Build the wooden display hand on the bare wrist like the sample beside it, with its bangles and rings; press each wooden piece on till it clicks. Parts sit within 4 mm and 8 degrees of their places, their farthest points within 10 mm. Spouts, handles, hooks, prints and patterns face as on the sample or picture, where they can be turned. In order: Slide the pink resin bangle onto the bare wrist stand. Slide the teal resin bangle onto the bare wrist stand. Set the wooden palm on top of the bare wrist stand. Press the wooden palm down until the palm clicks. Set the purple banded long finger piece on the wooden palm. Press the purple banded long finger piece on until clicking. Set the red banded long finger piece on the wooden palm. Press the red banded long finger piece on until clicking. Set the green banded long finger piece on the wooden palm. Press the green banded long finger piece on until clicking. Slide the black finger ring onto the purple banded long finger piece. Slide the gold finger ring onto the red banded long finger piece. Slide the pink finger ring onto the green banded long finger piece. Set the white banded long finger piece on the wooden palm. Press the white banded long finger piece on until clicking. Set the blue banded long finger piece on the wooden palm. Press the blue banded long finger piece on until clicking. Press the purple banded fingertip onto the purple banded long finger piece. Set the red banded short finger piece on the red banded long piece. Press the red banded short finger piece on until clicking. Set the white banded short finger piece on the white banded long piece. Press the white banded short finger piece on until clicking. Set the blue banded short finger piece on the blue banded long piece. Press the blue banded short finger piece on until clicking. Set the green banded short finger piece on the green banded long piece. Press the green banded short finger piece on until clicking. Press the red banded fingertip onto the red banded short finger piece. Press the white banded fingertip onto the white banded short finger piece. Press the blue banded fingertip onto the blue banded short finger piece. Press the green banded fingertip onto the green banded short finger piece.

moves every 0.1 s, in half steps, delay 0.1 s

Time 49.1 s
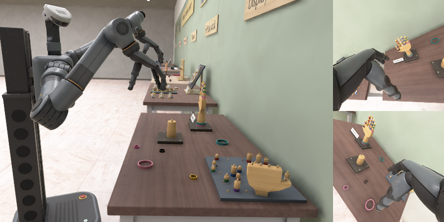C513 R481527477500600499593500537096t517487622i529606624m506607625r482607621e406546442 L481507594500600500408500462096t517513622i529394623m506393625r482393621e402481650

hold
B500500498
B500500493
B500500486
B500500478
R500500497 L500500497 B500500471
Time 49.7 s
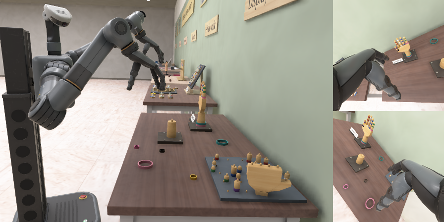C513 R479527474500600499594500535096t517487622i529606623m506607625r482607621e402546440 L482507590500600499407500464096t517513622i529394623m506393625r482393621e405481649

B500500464
R499500499 B500500458
B500500453
R499500499 B500500448
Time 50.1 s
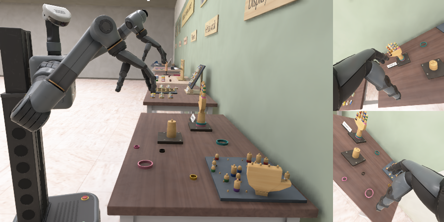C513 R469527459500600499597500524096t517487622i529606623m506607625r482607621e388546435 L485507575500600500403500475096t517513622i529394623m506393625r482393621e417481641

L499498499 B500500443
R499500499 B500500438
L500500497 B500500433
B500500429
